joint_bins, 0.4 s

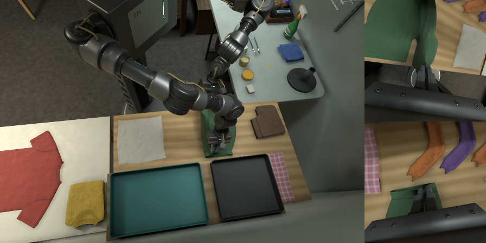R joints 84 -6 -125 49 -72 -3 14, 641 -155 891, 19 -37 -91, -70 -70 14, 8. L joints 85 18 -102 109 -57 -9 -46, 447 14 961, 1 -36 -93, -69 -67 26, 4. Torso joints 830. Base. Camera 626 -471 1831, -20 33 -92, 79 61 5

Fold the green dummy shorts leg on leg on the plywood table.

131 147 134 152 125 119 142 19 128 115 129 116 128 133 119 3 128 128 128 141
